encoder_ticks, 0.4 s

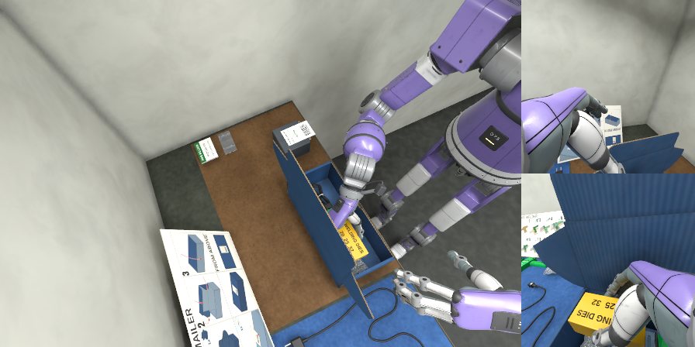R joints 32 22 -32 106 29 -59 58, 489 -7 160, 3 65 -76, 99 -9 -4, 49, tips 15 10 124, 20 74 125, 3 75 125, -13 74 122. L joints 63 46 -18 106 88 -68 38, 496 131 475, -2 -77 -64, -95 21 -22, 96, tips 15 12 123, 21 -106 124, 4 -106 125, -13 -107 122. Torso joints 522. Base. Camera 737 78 1020, -16 -43 -89, -84 52 -10
2414,2295,1682,3252,2381,1374,2708,49,15,10,124,20,74,125,3,75,125,-13,74,122,2759,2569,1840,3252,3044,1271,2479,96,15,12,123,21,-106,124,4,-106,125,-13,-107,122,522,0,0,2048

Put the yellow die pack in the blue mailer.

2372,2293,1657,3179,2352,1498,2681,35,16,44,117,20,56,121,4,64,122,-13,69,121,2757,2569,1840,3252,3044,1272,2478,96,15,12,123,21,-106,124,4,-106,125,-13,-107,122,522,0,0,2048
